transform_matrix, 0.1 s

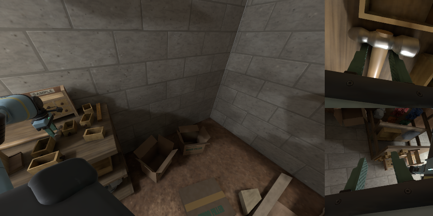R 469 -379 1098, -6 76 -64, -100 -8 1, 44. L 244 848 832, 2 0 -100, -50 -86 0, 39. Base. Head 31 35. Camera 189 46 1330, 71 42 -57, 51 -86 0
right matrix: 0.046 -0.997 -0.064 0.469 -0.641 -0.079 0.764 -0.379 -0.766 0.006 -0.642 1.098; gripper: 0.044
left matrix: 0.864 -0.503 0.015 0.244 -0.503 -0.864 -0.004 0.848 0.015 -0.004 -1.000 0.832; gripper: 0.039
base: 0.000 0.000 0.000
head: 0.541 0.602

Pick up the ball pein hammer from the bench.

left matrix: 0.864 -0.504 0.016 0.244 -0.504 -0.864 -0.004 0.848 0.016 -0.005 -1.000 0.832; gripper: 0.000
head: 0.540 0.602
